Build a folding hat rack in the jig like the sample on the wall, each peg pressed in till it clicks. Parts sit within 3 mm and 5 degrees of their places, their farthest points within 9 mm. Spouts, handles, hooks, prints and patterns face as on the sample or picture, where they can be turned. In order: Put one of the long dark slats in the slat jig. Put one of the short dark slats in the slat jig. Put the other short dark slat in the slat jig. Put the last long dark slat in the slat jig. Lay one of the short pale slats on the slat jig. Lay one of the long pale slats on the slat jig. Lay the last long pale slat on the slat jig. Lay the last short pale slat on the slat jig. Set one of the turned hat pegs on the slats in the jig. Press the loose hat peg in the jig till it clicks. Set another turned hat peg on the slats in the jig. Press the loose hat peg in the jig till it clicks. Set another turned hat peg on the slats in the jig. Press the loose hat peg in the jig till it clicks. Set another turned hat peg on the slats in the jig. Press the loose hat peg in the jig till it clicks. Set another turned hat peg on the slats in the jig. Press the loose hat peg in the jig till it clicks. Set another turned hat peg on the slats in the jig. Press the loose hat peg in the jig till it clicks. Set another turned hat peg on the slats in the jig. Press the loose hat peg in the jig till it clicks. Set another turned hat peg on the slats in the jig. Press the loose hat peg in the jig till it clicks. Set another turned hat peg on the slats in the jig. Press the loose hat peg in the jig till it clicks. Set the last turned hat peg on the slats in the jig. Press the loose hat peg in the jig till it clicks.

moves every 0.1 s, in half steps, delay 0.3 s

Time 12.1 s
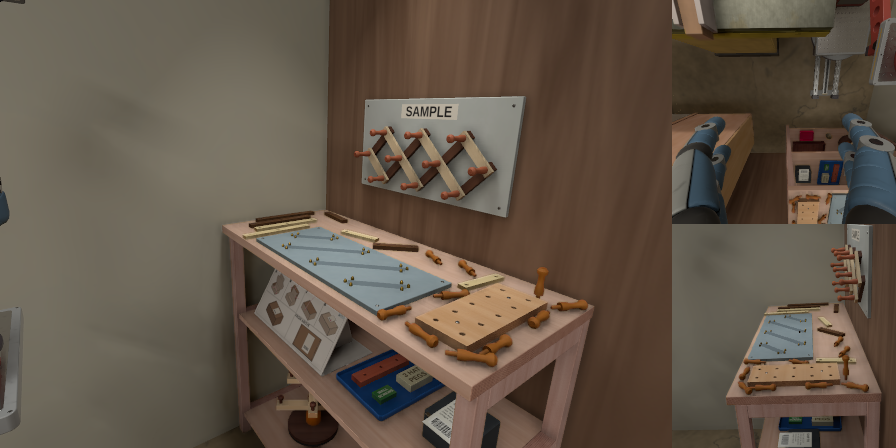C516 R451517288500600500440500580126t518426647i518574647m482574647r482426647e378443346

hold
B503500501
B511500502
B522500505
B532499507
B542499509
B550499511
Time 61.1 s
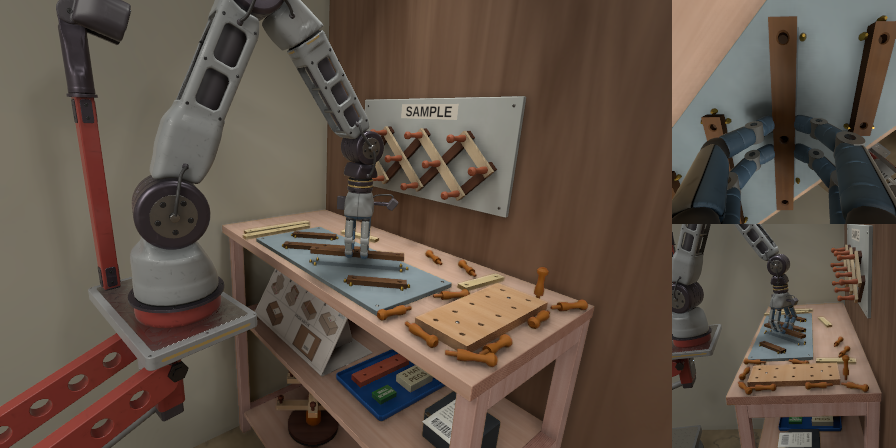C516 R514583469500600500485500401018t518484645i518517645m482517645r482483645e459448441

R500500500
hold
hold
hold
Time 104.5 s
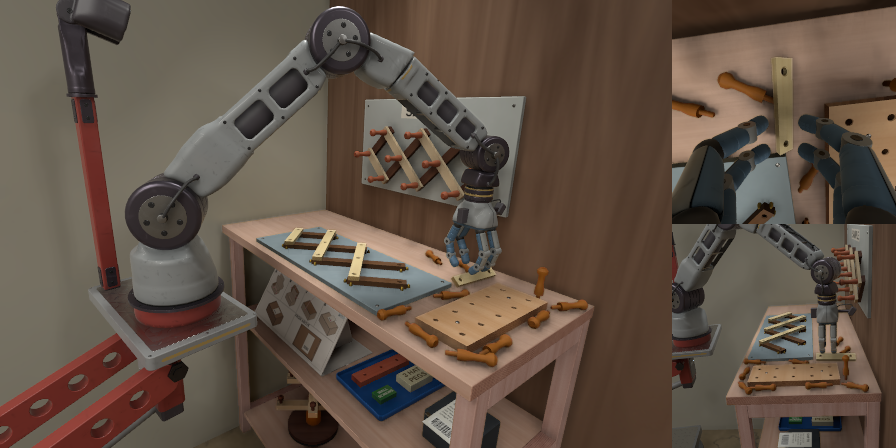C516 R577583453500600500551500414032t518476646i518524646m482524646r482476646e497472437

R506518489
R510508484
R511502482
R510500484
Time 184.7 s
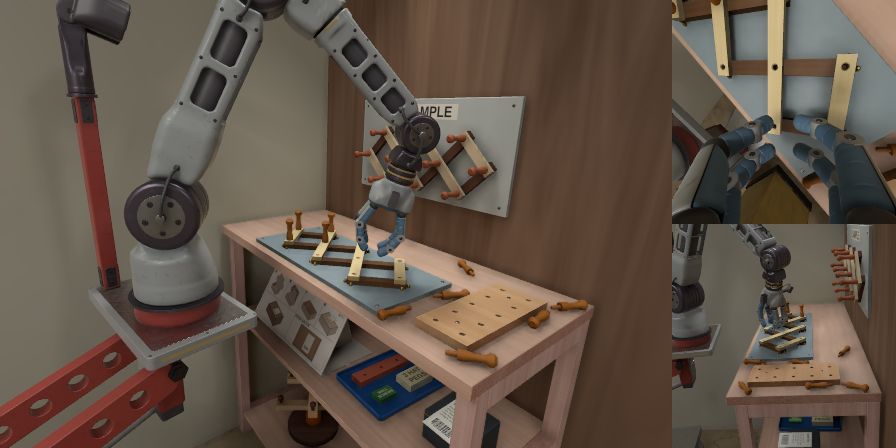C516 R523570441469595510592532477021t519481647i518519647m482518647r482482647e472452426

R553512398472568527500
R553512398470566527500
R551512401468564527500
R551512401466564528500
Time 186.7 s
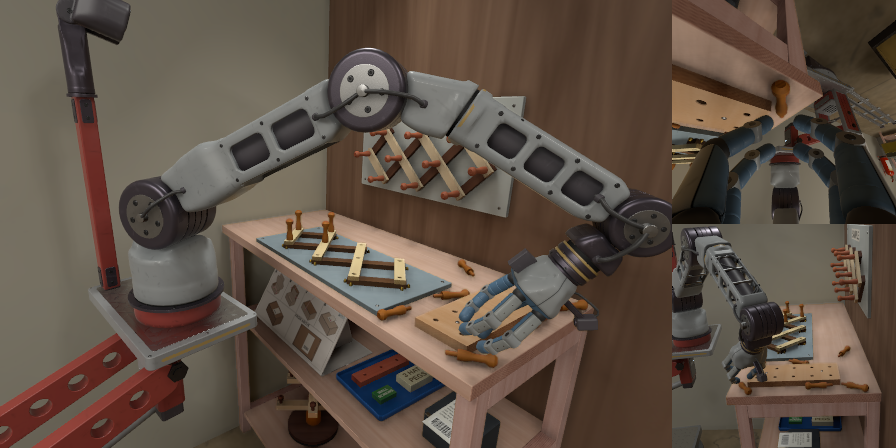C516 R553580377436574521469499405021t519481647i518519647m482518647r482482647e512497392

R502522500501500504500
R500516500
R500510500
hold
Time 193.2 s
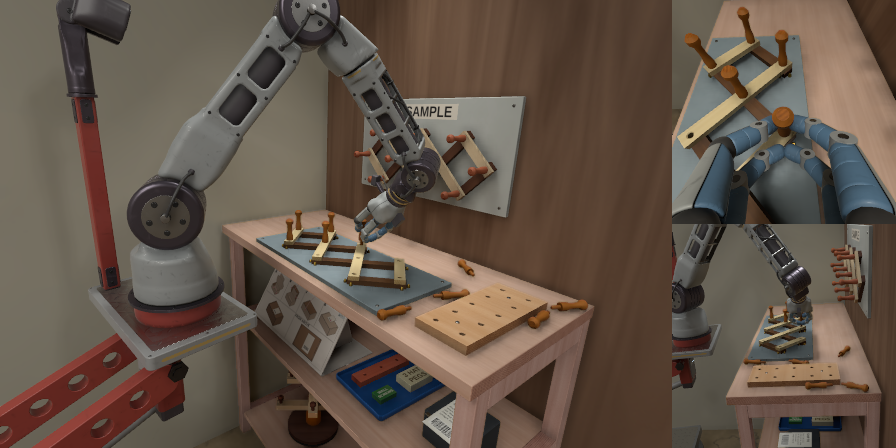C516 R520577490461575554581500559008t518488646i518512646m482507645r482494645e484461439

hold
Rt500507497i499490497m500495498r500506498
R500502500498500500500t500509496i499488495m500493496r500508496
Rt500510496i499486495m500491496r500509496
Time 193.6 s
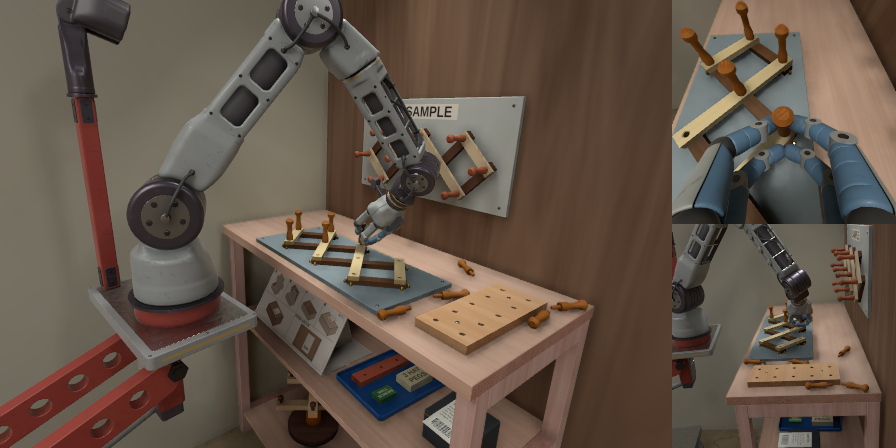C516 R520579490460574554581500559008t518488646i518512646m482507645r482494645e485462439

R500502500t500511495i499484493m500489495r500511495
R500502500500500500500t500509496i500487495m500491496r500509496
Rt500503499i500496499m500497499r500503499
Rt500499500i500501500m500501500r500499500
hold
Rt500499500i500501500m500501500r500499500
Rt500499500i500501500m500501500r500499500
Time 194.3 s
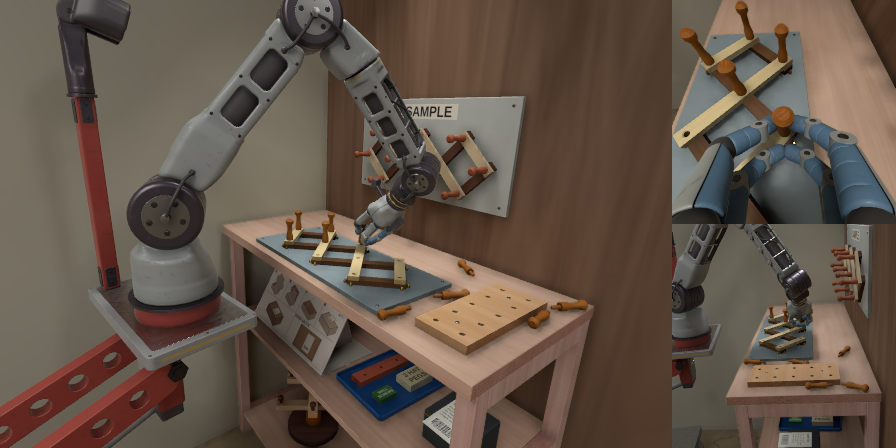C516 R520579490460574554581501559009t519488646i518513647m482507644r482494645e485462439

Rt500497500i500503500m500503500r500497500
Rt500495500i500505500m500506501r500492501
Ri500504500m500508501r500491501
Rm500507501r500492501
Rm500505501r500495501
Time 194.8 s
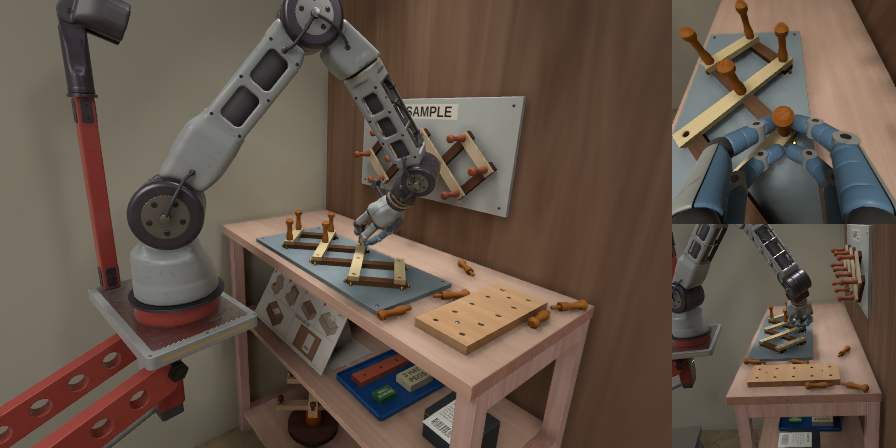C516 R520579490460575553581501559016t519484646i518516647m482511645r482490645e485462440

hold
hold
hold
R502500498
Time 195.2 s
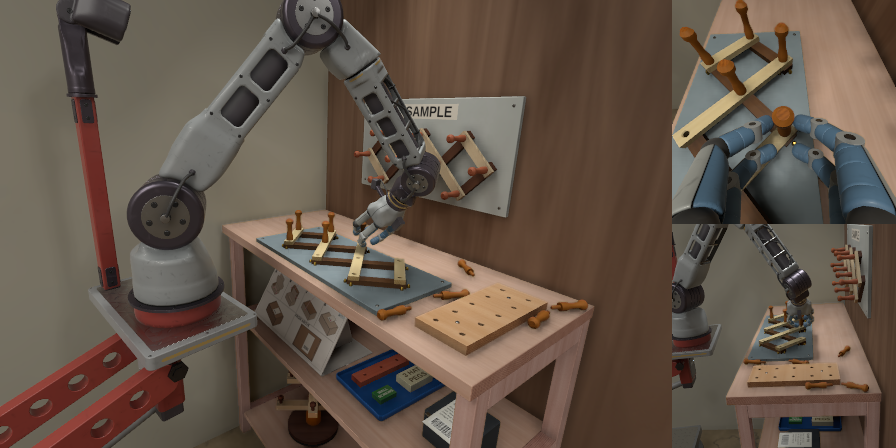C516 R520579490460575553581501559021t519482646i518518647m482518646r482482646e485462440

R507496491493500495500
R513490482488500490500
R517488477486500488500
R517490479486500488500
R510494488491500491500
R503498495
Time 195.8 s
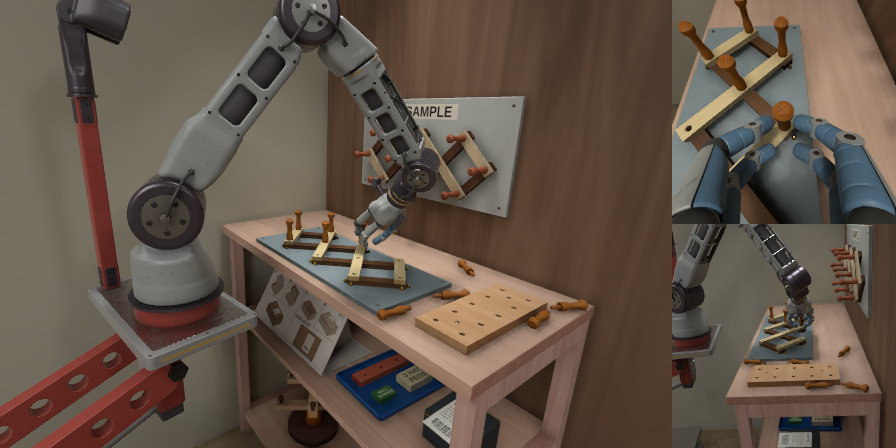C516 R522578487464579549581500559021t519482646i518518647m482518646r482482646e482460439

hold
hold
hold
R500488500491500493500t500503500i500496500m500498500r500503500
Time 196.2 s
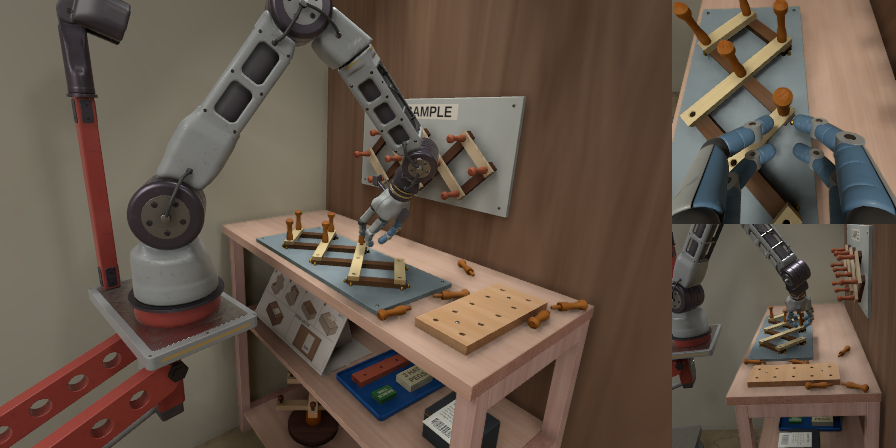C516 R524577484468584545581500559021t519482646i518518647m482518646r482482646e480458438

R498474500479500485500t500505500i500495500m500496500r500504500
R492458503466498475500i500495500r500504500
R489452510454498467500t500505500i500495500m500496500r500504500
R481456523452500465500t500505500i500495500m500496500r500504500
R477470532458500466500i500495500m500496500r500504500
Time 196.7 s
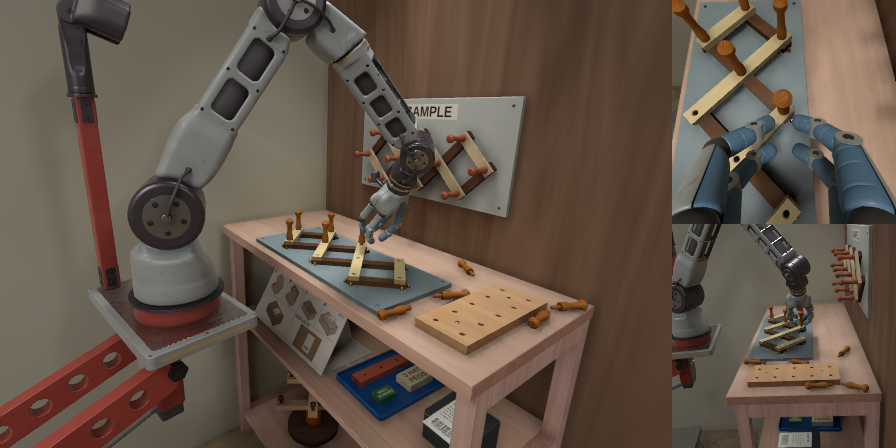C516 R524573484474590535581500559014t519485646i518515647m482516646r482485646e471453440

R482488527472500476500t500505500i500495500m500496500r500505500
R490504514486500488500t500505500i500494500m500496500r500505500
R497516505t500505500m500496500r500505500
R498518500m500496500r500505500
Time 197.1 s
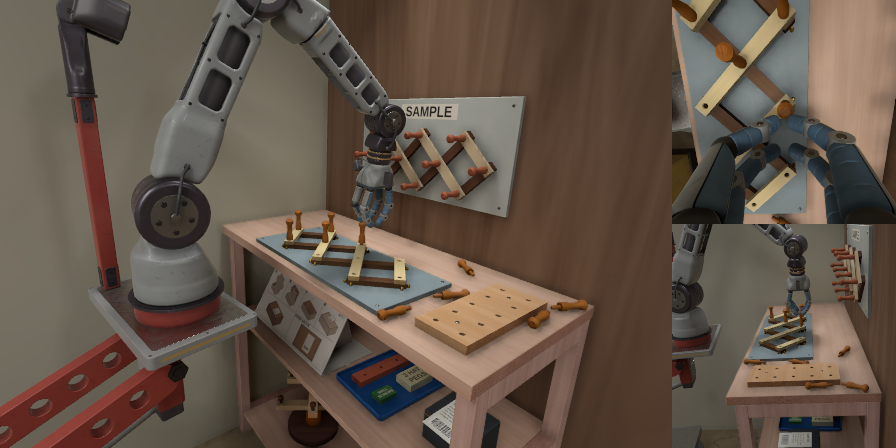C516 R521565488497600504580500559003t519491646i518510647m482511646r482489646e457449445

R500526498i500498500m500496500r500503500
R500530498t500505498i500496499m500496499r500504498
R500530498t500508496i500491496m500492496r500509495
R497534496i500491497m500492496
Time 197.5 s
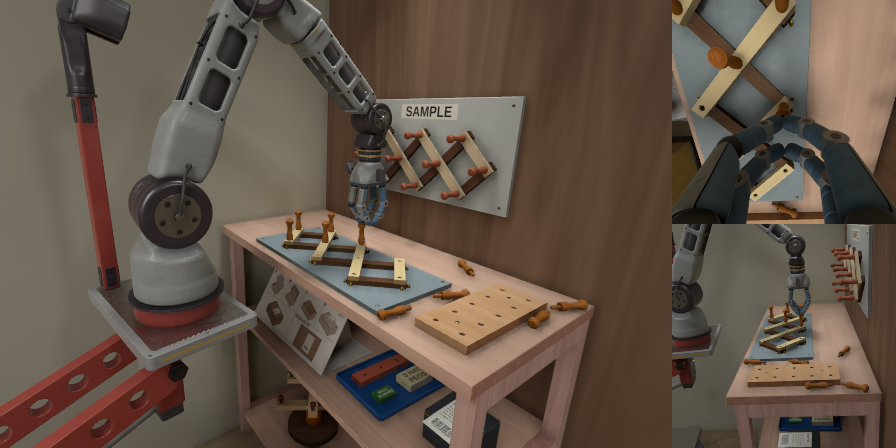C516 R520568489501600500581499559000t519493647i518505646m482508647r482494647e458449447

R497534496496502501500r500508496
hold
hold
R497510496
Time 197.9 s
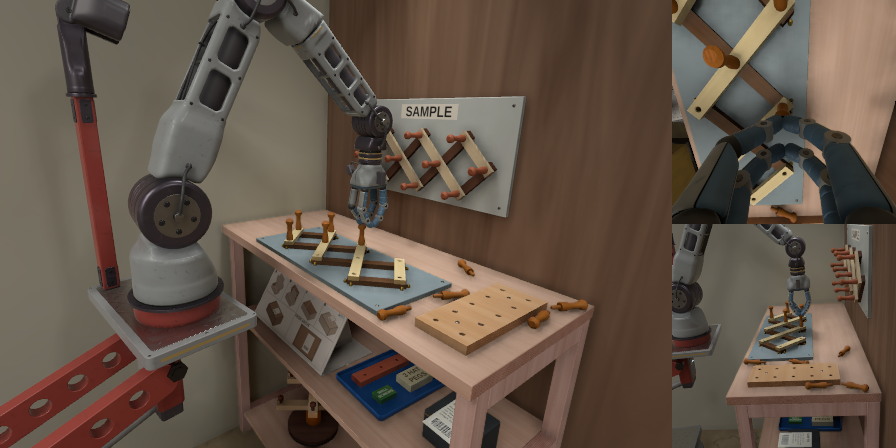C516 R521568489500600502581499559000t519493646i518506645m482507646r482495646e458449447

R499492494t500505499i500494499m500495498r500504498
R500488488498494498500t500500499i500501500m500500499r500499499
R502490477500488498500t500496500i500505500m500504500r500495500
R507496454504476497500i500505500
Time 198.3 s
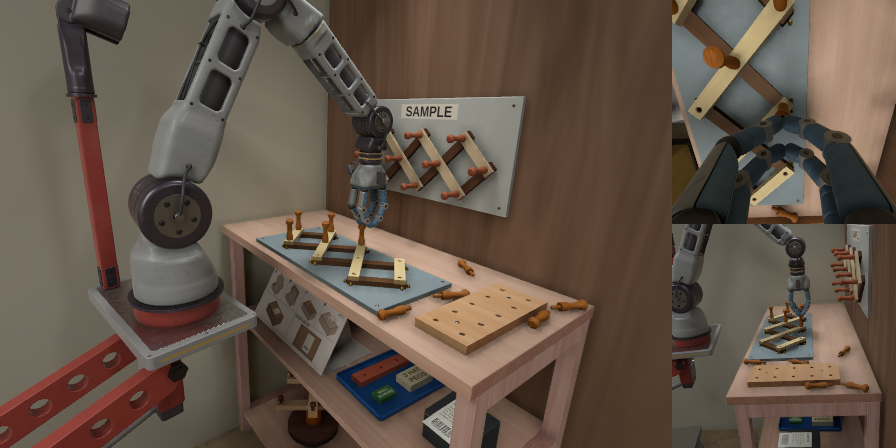C516 R521568489500600501581500559000t519493647i518505645m482507646r482495646e458449446

R511502429508462497500r500496501
R513510401507448495500t500498500
R514516384509440493500t500499500
R515518380509436491500
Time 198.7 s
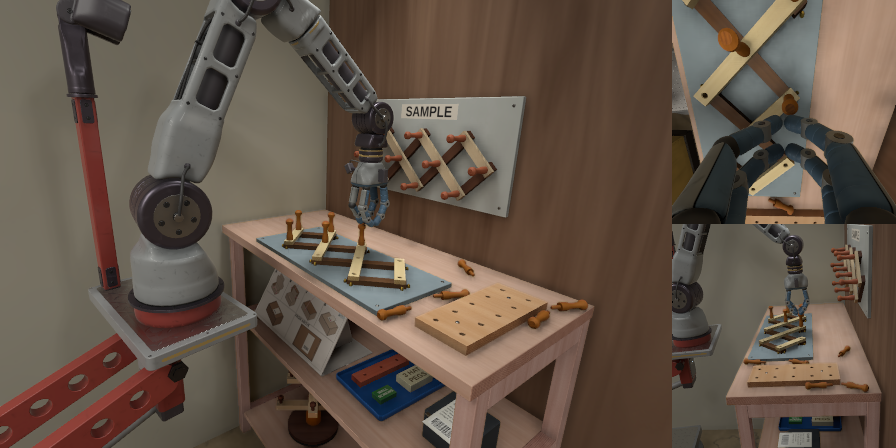C516 R521566482501600502572497569003t519490647i518510646m482510646r482491646e456447441

R516518382509436491500
R516518386506438489500
R516518386506440487500
R514518386506440485500
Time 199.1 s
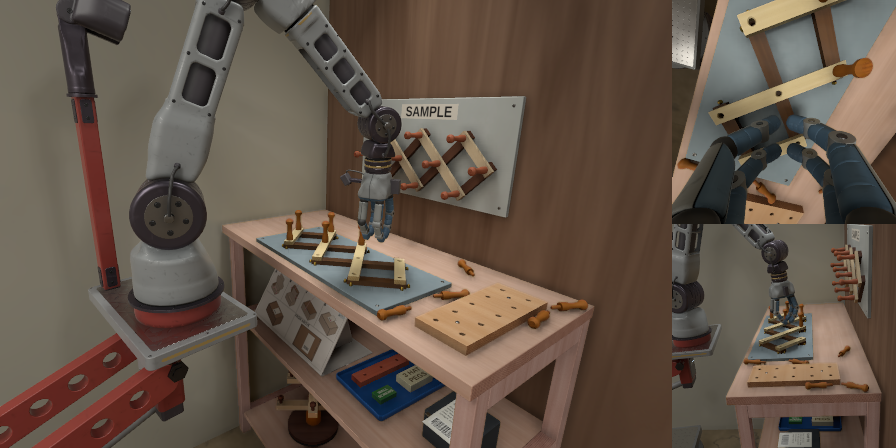C516 R524570457504599511535489593006t519489647i518511646m482511646r482489647e454445430

R516520386505440483500
R513522393504442485500
R512524407502450486500
R509522430500460488500
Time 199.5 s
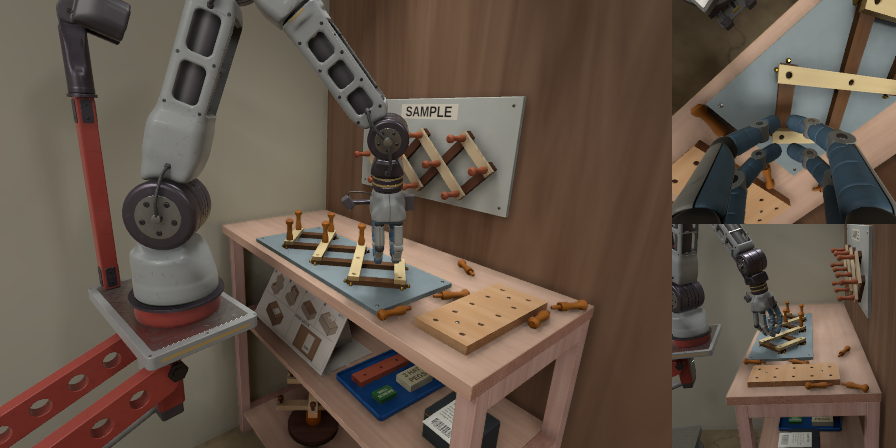C516 R527574433508598519490482598006t519489647i518511646m482511646r482489647e457446420

R505520457501474492500
R504514477499488496500
R503508491500496498500
hold
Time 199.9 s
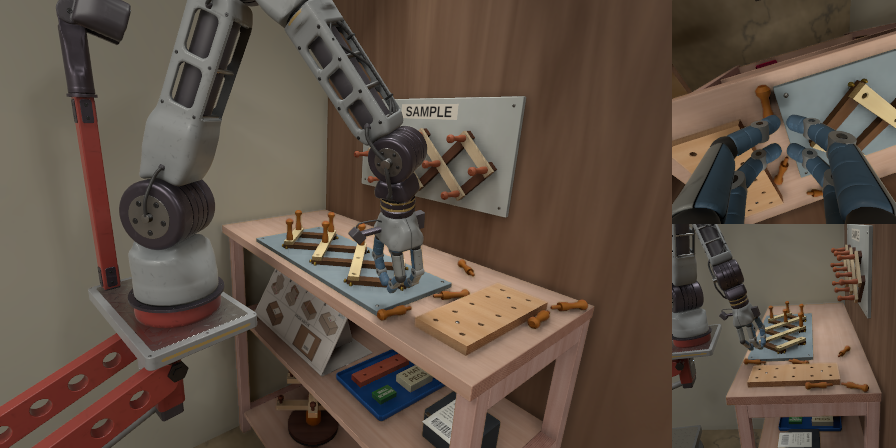C516 R529579415510596524456482588006t519489647i518511646m482511646r482489647e462448413

hold
hold
hold
hold
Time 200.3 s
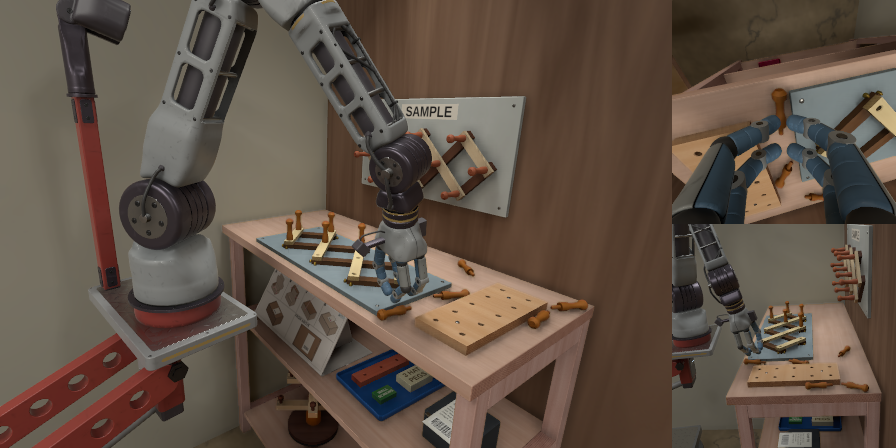C516 R529580413510596525453483587006t519489647i518511646m482511646r482489647e463448412

hold
R500506500
R500514502
R500522502
R500526502
R500524500
R502520500
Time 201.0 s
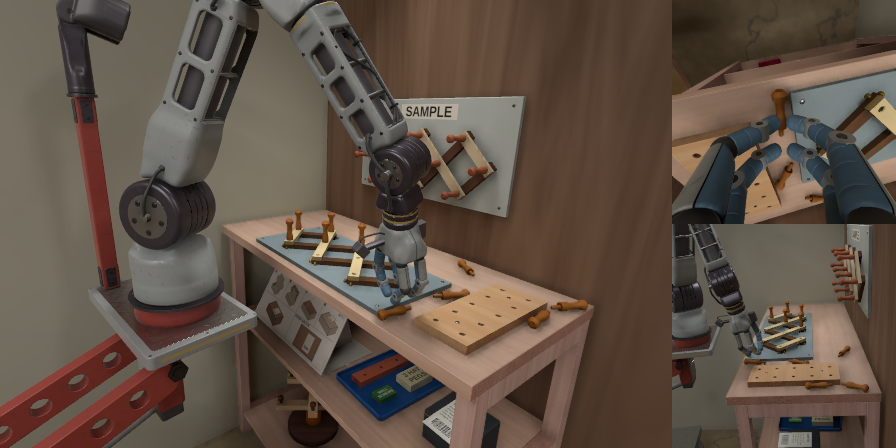C516 R530582413510596525453483587006t519489647i518511646m482511646r482489647e465449412

R502514500
R502510498
R505504491
R510504486
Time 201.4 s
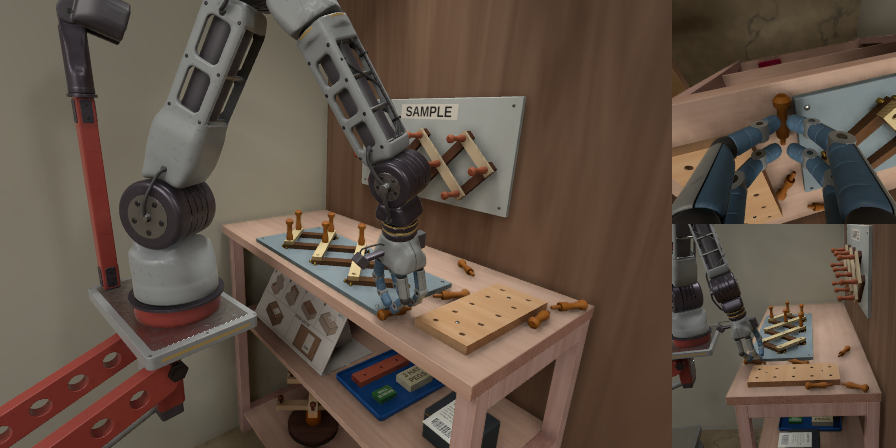C516 R530587413510596525453483587006t519489647i518511646m482511646r482489647e469451411

R512502484
R512500484
R508500489
hold
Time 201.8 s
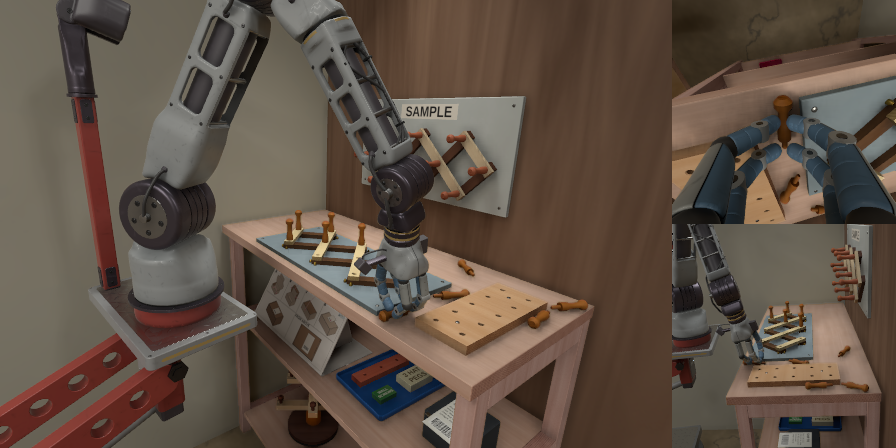C516 R531588411510596525453483587006t519489647i518511646m482511646r482489647e470452409

R502500500
hold
hold
hold
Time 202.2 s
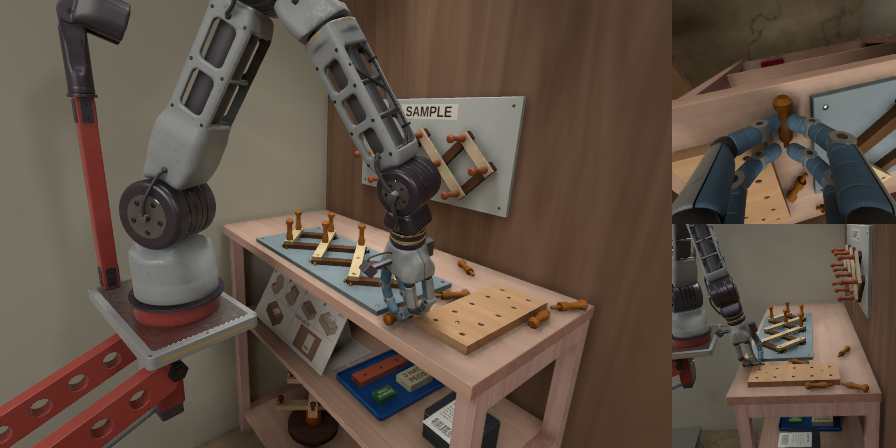C516 R532588409510596525453482587006t519489647i518511646m482511646r482489647e471453409

Rt500496500i500503500m500504500r500496500
Rt500493500i500507500m500507500r500493500
Rt500493500i500507500m500507500r500493500
hold
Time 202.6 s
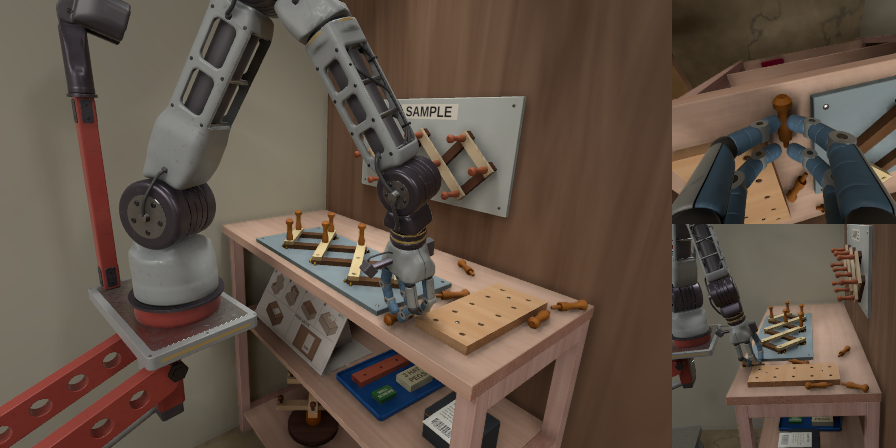C516 R533588409510596525453483587007t519488647i518511646m482511646r482488647e471453409

hold
Rr500496500
Rr500496501
Rr500495501
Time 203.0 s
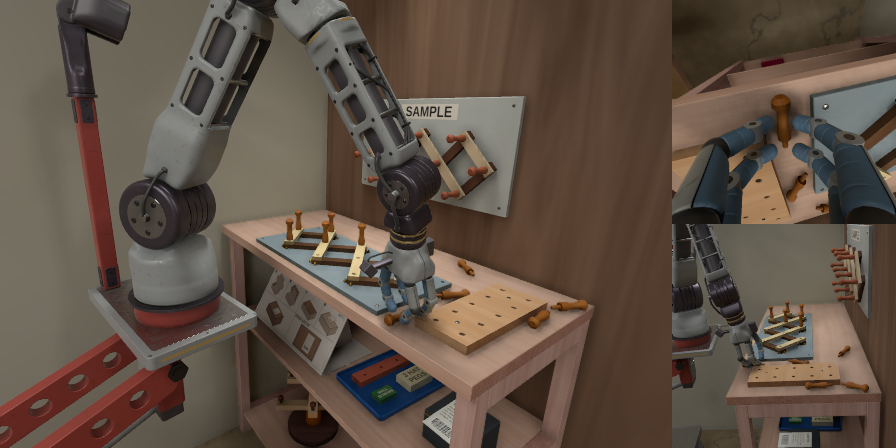C516 R533588409510596525453483587021t519481647i518518647m482518646r482484646e471453409

R496500499496500501500
R489500496492498501500
R480498491485496504500r500495501
R470496487477494508500r500495501
R468498487475492506500r500496501
R472502488477492506500r500501500
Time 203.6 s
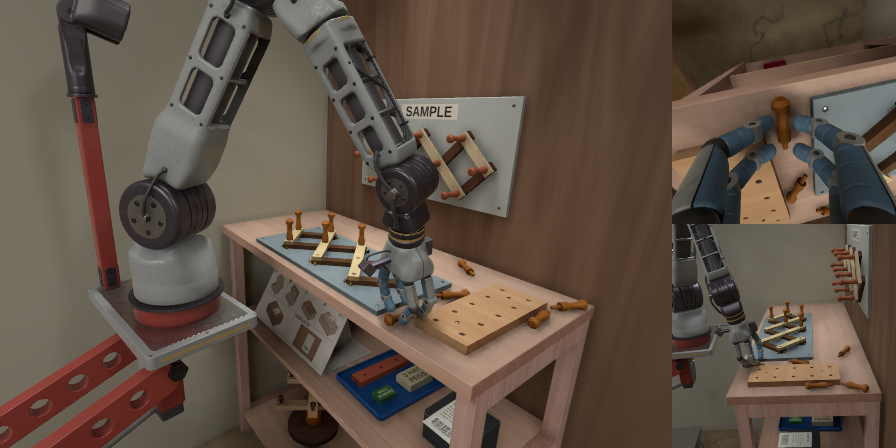C516 R531588409509597521452486587021t519481647i518518647m482518646r482482646e469452410

R478508491483494505500r500503500
R489512496
R496516499496500501500
R500514500
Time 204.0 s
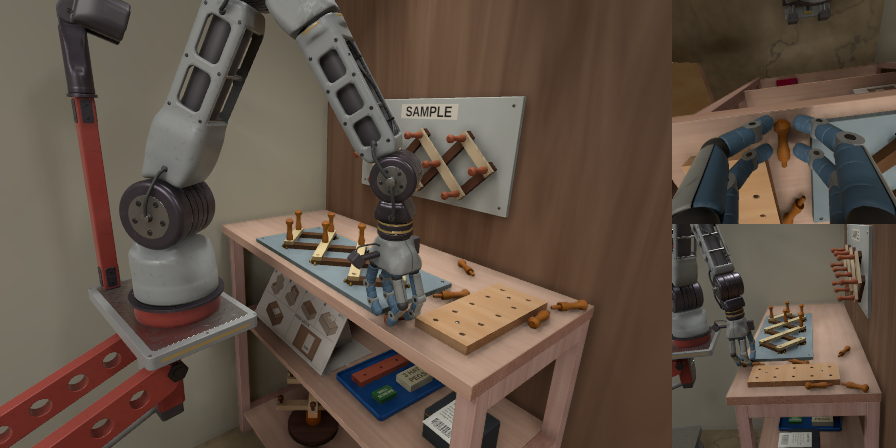C516 R524588405504600504448498585021t519481647i518518647m482518646r482479647e467450414

R500508500
hold
hold
hold
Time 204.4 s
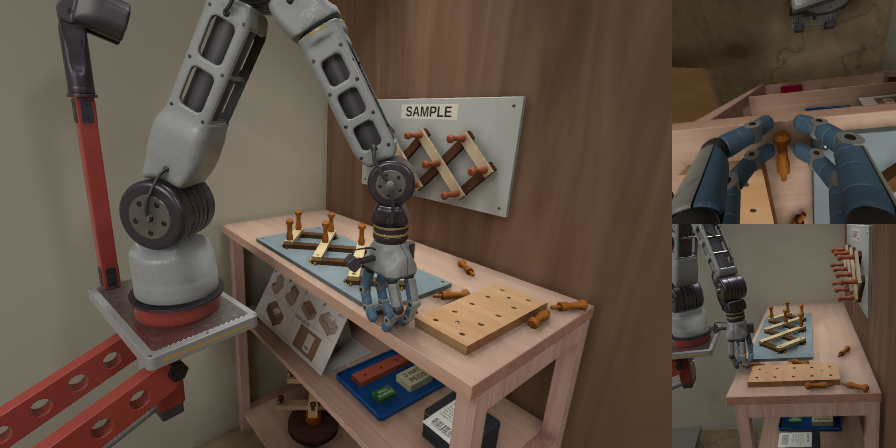C516 R524591405503600501448501585021t519481647i518518647m482518646r482481647e469451414

Rt500504500i500497500m500497500r500504500
R500502500t500505500i500495500m500496500r500505500
Rt500505500m500496500r500505500
Rt500504500i500495500m500496500r500505500
Rt500504499i500495499m500495499r500506498
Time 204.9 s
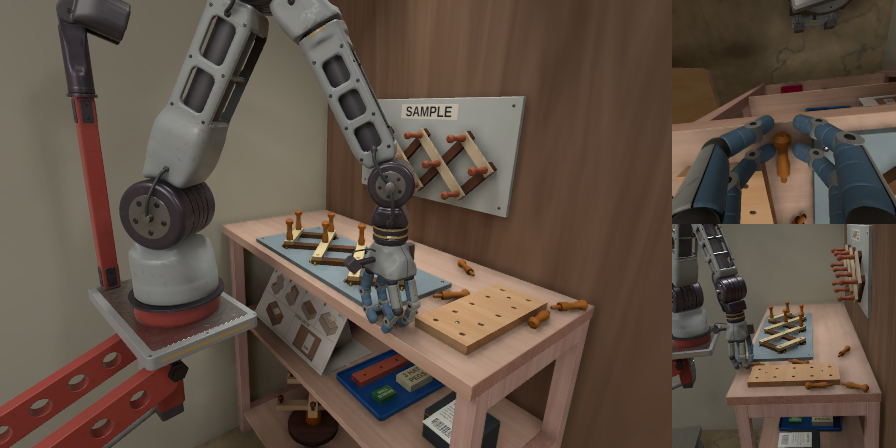C516 R523591405503600501448501585016t519484647i518516646m482516646r482484647e469451414

Rt500509496i500488495m500488495r500513494
Rt500512494i500483492m500481492r500519491
Rt500510495m500482491
Rm500482492r500518492
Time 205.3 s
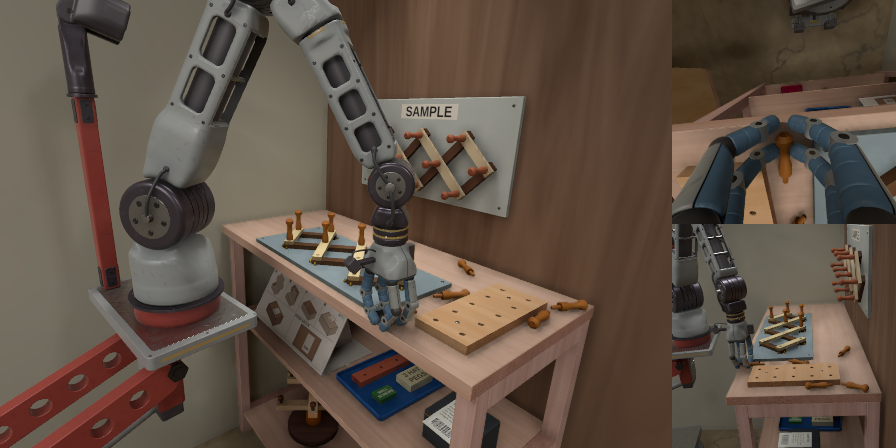C516 R523591405503600501448501585003t519491645i518509645m482513646r482488646e469451414

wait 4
Rt500501500i500498500m500491497r500509497
R500496500t500496502i500505502m500497499r500503499
R500490500
R500482502500500502500t500495502i500506503m500499501r500500501
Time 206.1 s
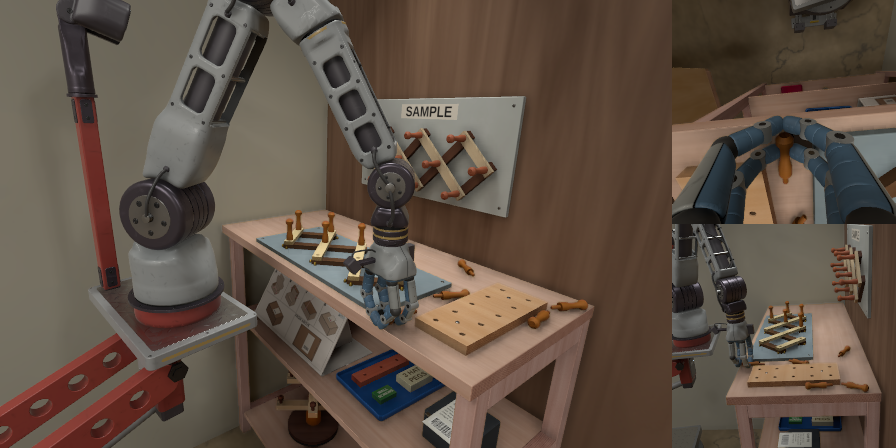C516 R523591405503600501448501585000t519494644i518505643m482512646r482489646e469451414

R499472504503502504500t500498501i500503502
R492462515504506510500t500499501m500498500
R485458531507512519500m500497499
R478462550511520533500m500497499r500502499
